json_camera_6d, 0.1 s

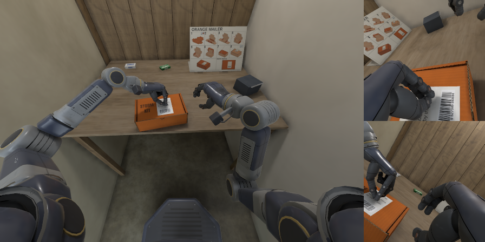R 72 -86 497, -36 15 92, -33 -94 3, 31, tips 15 23 124, 24 70 125, 6 70 125, -10 40 66, -21 39 60. L -88 -88 597, 29 63 72, -73 63 -26, 0, tips 15 -44 122, 25 -51 126, 5 -51 125, -10 -42 60, -22 -41 55. Base. Head 0 50. Camera 498, 0 -64 -77
{"right": {"position": [0.072, -0.086, 0.497], "rotation": [-0.872, 0.295, -0.391, -0.332, -0.943, 0.028], "gripper": 0.031, "thumb": [0.015, 0.023, 0.124], "index": [0.024, 0.070, 0.125], "middle": [0.006, 0.070, 0.125], "ring": [-0.010, 0.040, 0.066], "little": [-0.021, 0.039, 0.060]}, "left": {"position": [-0.088, -0.088, 0.597], "rotation": [0.618, 0.452, -0.643, -0.731, 0.632, -0.257], "gripper": 0.000, "thumb": [0.015, -0.044, 0.122], "index": [0.025, -0.051, 0.126], "middle": [0.005, -0.051, 0.125], "ring": [-0.010, -0.042, 0.060], "little": [-0.022, -0.041, 0.055]}, "base": [0.000, 0.000, 0.000], "head": [0.001, 0.870]}

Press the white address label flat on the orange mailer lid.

{"right": {"position": [0.071, -0.086, 0.497], "rotation": [-0.872, 0.295, -0.391, -0.331, -0.943, 0.028], "gripper": 0.032, "thumb": [0.015, 0.023, 0.124], "index": [0.024, 0.070, 0.125], "middle": [0.006, 0.070, 0.125], "ring": [-0.010, 0.041, 0.066], "little": [-0.021, 0.039, 0.060]}, "left": {"position": [-0.090, -0.085, 0.611], "rotation": [0.618, 0.452, -0.643, -0.730, 0.633, -0.257], "gripper": 0.000, "thumb": [0.016, -0.044, 0.122], "index": [0.024, -0.050, 0.126], "middle": [0.006, -0.050, 0.125], "ring": [-0.010, -0.041, 0.060], "little": [-0.021, -0.041, 0.055]}, "base": [0.000, 0.000, 0.000], "head": [0.002, 0.869]}
